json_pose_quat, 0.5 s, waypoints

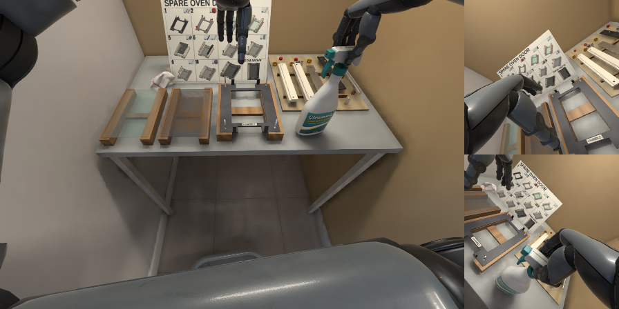R 516 -337 233, 0 0 -100, 99 13 0, 18, tips 17 27 123, 25 61 125, 6 61 125, -14 61 122. L 601 -93 230, 0 0 -100, -100 0 0, 96, tips 17 13 122, 29 -106 123, 6 -107 125, -18 -107 121. Base. Camera 123 -12 443, 57 -8 -82, -14 -99 0
{"right": {"position": [0.516, -0.337, 0.233], "rotation": [0.001, -0.660, -0.752, 0.001], "gripper": 0.018, "thumb": [0.017, 0.027, 0.123], "index": [0.025, 0.061, 0.125], "middle": [0.006, 0.061, 0.125], "ring": [-0.014, 0.061, 0.122]}, "left": {"position": [0.601, -0.093, 0.230], "rotation": [0.000, -0.707, 0.707, 0.001], "gripper": 0.096, "thumb": [0.017, 0.013, 0.122], "index": [0.029, -0.106, 0.123], "middle": [0.006, -0.107, 0.125], "ring": [-0.018, -0.107, 0.121]}, "base": [0.000, 0.000, 0.000]}

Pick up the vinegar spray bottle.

{"right": {"position": [0.519, -0.338, 0.246], "rotation": [-0.001, -0.834, -0.552, 0.004], "gripper": 0.003, "thumb": [0.021, 0.063, 0.107], "index": [0.023, 0.039, 0.116], "middle": [0.006, 0.049, 0.119], "ring": [-0.013, 0.054, 0.119]}, "left": {"position": [0.599, -0.092, 0.231], "rotation": [0.000, -0.707, 0.707, 0.000]}}
